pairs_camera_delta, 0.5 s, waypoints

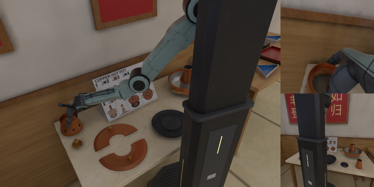R -449 155 1253, -40 80 45, -22 -56 80, 115, tips 19 -13 147, 30 125 149, 8 126 150, -13 48 80. Base. Camera 911, -6 -82 -57

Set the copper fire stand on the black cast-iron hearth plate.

position x=+1 y=+0 z=+0 grip=-4 thumb thumb_x=+0 thumb_y=+2 thumb_z=+1 index index_x=+0 index_y=-7 index_z=+1 middle middle_x=+0 middle_y=-6 middle_z=+0 ring ring_x=+0 ring_y=+0 ring_z=+0 | base forward=+0 left=+0 turn_left=+0.0
